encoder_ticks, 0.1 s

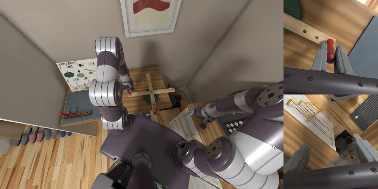R joints 10 2 31 127 3 19 -13, 325 -229 245, -1 1 -100, 0 100 1, 94. L joints 25 17 42 103 6 21 19, 361 308 171, -5 -5 -100, -76 65 0, 21. Torso joints 819. Base. Camera 35 28 879, 43 20 -88, 42 -91 -1
2163,2070,2402,3497,2078,2265,1904,94,2328,2238,2531,3219,2118,2284,2265,21,819,0,0,2048

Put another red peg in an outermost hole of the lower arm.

2162,2070,2402,3496,2077,2265,1905,94,2330,2258,2527,3200,2116,2288,2264,0,819,0,0,2048
